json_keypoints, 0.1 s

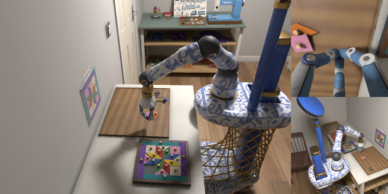R 486 190 875, -2 0 -100, 49 87 -1, 0, tips 0 -8 147, 7 4 147, -7 4 146. Base. Camera 377 1150 1717, 10 -80 -59, -99 -9 -5
{"arm": {"points": [488.4, 190.6, 995.3, 481.4, 181.6, 875.4, 491.4, 199.2, 875.2], "thumb": [0.0, -8.3, 146.6], "index": [7.0, 4.2, 146.7], "middle": [-6.9, 3.8, 146.5]}, "base": [0.0, 0.0, 0.000]}

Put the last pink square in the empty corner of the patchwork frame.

{"arm": {"points": [500.1, 155.6, 996.7, 482.0, 138.3, 877.9, 499.5, 171.1, 876.3], "thumb": [0.0, -16.5, 146.1], "index": [15.0, 9.2, 146.7], "middle": [-14.9, 8.8, 146.5]}, "base": [0.0, 0.2, 0.000]}
